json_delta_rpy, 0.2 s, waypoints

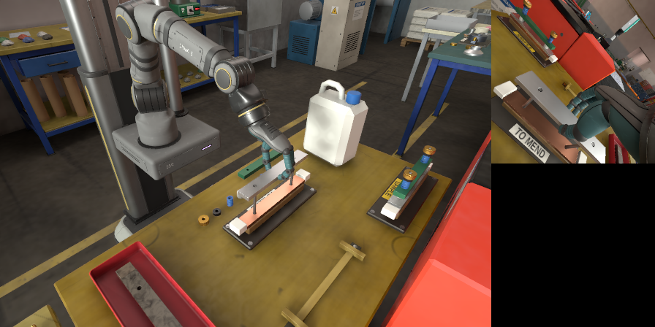R 585 -10 122, 1 0 -100, 100 2 1, 25, tips 12 20 104, 21 57 105, 5 57 105. Base. Camera 876 -404 497, -56 58 -59, 72 70 0

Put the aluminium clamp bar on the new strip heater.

{"arm": {"position": {"x": 0.4, "y": 0.0, "z": -3.4}, "rotation": {"roll": 0.0, "pitch": 0.0, "yaw": 0.1}, "grip": 0.13, "thumb": {"thumb_x": 0.8, "thumb_y": 19.4, "thumb_z": -5.7}, "index": {"index_x": -1.5, "index_y": -9.7, "index_z": -2.2}, "middle": {"middle_x": -0.3, "middle_y": -9.6, "middle_z": -3.4}}, "base": {"forward": 0.1, "left": 0.0, "turn_left": 0.0}}
